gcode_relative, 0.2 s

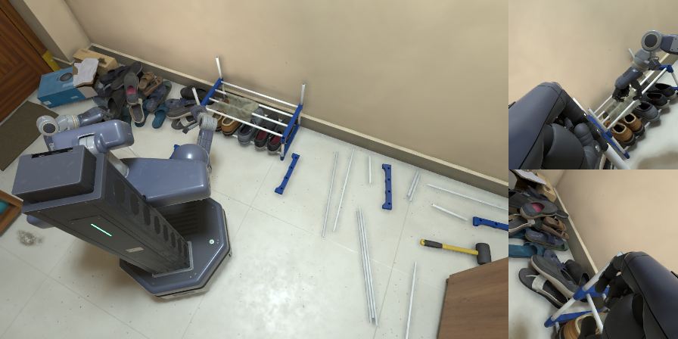R 539 -199 374, 33 11 -94, 90 28 34, 18, tips 17 23 107, 17 70 108, 6 43 74, -10 41 66, -21 39 60. L 414 133 582, 13 -44 -89, -42 79 -45, 0, tips 21 -42 81, 19 -36 119, 6 -44 75, -10 -40 67, -22 -38 60. Base. Camera -473 -378 1586, 48 -4 -88, -18 -98 -5

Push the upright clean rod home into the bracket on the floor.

T1 G91 G1 X0.0 Y0.0 Z0.0 A0.0 B0.0 C0.0 S18.7
T2 G91 G1 X-0.8 Y0.7 Z-3.3
T2 M100 (index) -0.6 -3.9 1.9
